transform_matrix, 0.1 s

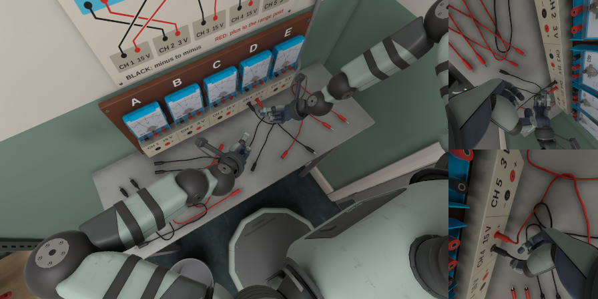R 495 -113 70, 58 76 -30, 1 -37 -93, 8, tips 13 24 104, 13 52 104, 6 37 62, -8 33 55. L 410 12 167, 48 -88 -6, -2 -8 100, 11, tips 14 -23 90, 15 -56 91, 5 -36 63, -9 -34 55. Base. Camera 195 201 762, 33 -18 -93, -49 -87 -1
right matrix: 0.813 0.005 0.582 0.495 -0.539 -0.373 0.756 -0.113 0.221 -0.928 -0.300 0.070; gripper: 0.008; thumb: 0.013 0.024 0.104; index: 0.013 0.052 0.104; middle: 0.006 0.037 0.062; ring: -0.008 0.033 0.055
left matrix: 0.879 -0.015 0.476 0.410 0.474 -0.075 -0.877 0.012 0.050 0.997 -0.059 0.167; gripper: 0.011; thumb: 0.014 -0.023 0.090; index: 0.015 -0.056 0.091; middle: 0.005 -0.036 0.063; ring: -0.009 -0.034 0.055
base: 0.000 0.000 0.000

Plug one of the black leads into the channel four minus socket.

right gripper: 0.011; thumb: 0.013 0.023 0.104; index: 0.013 0.057 0.105
left matrix: 0.879 -0.016 0.477 0.410 0.474 -0.075 -0.877 0.012 0.049 0.997 -0.059 0.167; index: 0.014 -0.056 0.091; ring: -0.009 -0.034 0.056
